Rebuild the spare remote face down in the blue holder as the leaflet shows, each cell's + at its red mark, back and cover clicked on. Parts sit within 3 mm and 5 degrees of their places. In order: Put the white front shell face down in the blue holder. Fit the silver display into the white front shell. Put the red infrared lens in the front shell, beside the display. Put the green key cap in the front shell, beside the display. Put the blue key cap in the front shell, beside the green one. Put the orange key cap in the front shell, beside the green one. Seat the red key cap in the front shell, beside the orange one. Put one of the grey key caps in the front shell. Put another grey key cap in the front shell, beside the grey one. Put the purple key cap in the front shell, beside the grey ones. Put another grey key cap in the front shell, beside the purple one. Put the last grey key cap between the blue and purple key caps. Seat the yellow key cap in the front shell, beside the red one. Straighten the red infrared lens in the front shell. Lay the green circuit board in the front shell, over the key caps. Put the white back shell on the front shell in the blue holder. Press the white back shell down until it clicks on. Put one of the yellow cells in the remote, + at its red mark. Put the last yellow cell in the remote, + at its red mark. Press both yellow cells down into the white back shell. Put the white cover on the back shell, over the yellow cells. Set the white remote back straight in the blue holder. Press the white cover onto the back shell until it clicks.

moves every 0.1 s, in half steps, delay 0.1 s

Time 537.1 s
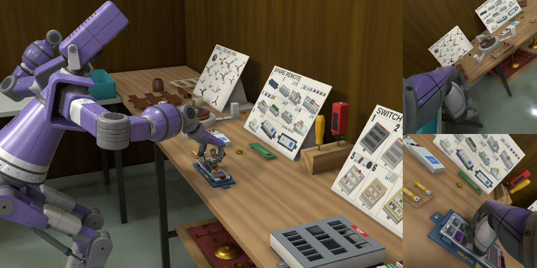C519 R507667642503599490593501538002t517534606i518557608m507545563r490543556e433611581 L360621804500600500404500473008t518470606i518436608m506457574r490459566e290624774

Rt500497500i499504500
Rt500496500i499504500
R501500499i499504501
Rt500497501
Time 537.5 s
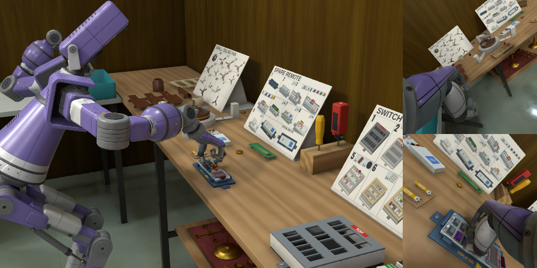C519 R507667642503599490593501538008t517530605i518561607m507545563r490543556e433611581 L360621804500600500404500473008t518470606i518436608m506457574r490459566e290624774

Ri500501501
hold
hold
R500496500
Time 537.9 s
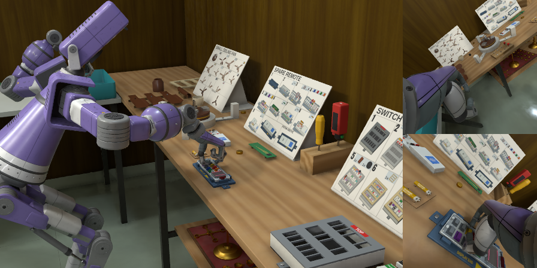C519 R507666642503599490593501538010t517529606i518562608m507545563r490543556e433611581 L360621804500600500404500473008t518470606i518436608m506457574r490459566e290624774

R500488500
R501470499500502500500t500501500m500500502r500499501
R502452496501508501500t500503500i500500499m500499506r500499505
R505432488501520504500m500498507r500497506
